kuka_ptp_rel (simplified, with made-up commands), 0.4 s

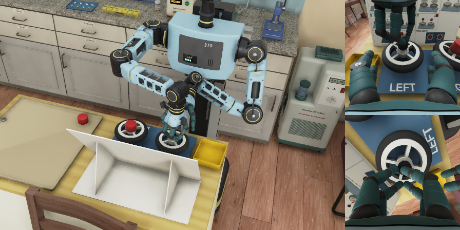R joints 87 13 -86 84 -94 93 101, 472 7 109, 0 0 -100, -86 51 0, 3, tips 19 -15 130, 19 4 126, -19 9 128, -19 -6 128. L joints 17 14 -77 130 -47 -98 153, 387 -5 108, 93 -1 -37, -1 -100 0, 112, tips 19 66 131, 19 -66 131, -19 -66 131, -19 66 131. Torso joints 690. Base. Camera 1495 290 1112, -73 -21 -64, -31 95 4

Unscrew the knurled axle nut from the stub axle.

R: PTP_REL {A1 0.42, A2 1.61, A3 -0.69, A4 4.23, A5 0.63, A6 -0.43, A7 -45.31}
R: GRIP(9.3)
R: SET_thumb({thumb_x 0.1, thumb_y -2.4, thumb_z 0.8})
R: SET_index({index_x 0.0, index_y 4.7, index_z 1.0})
R: SET_middle({middle_x 0.0, middle_y 5.0, middle_z 1.1})
R: SET_ring({ring_x 0.0, ring_y -4.7, ring_z 1.1})
L: PTP_REL {A1 0.02, A2 -0.07, A3 0.00, A4 -0.07, A5 0.00, A6 -0.01, A7 -0.02}
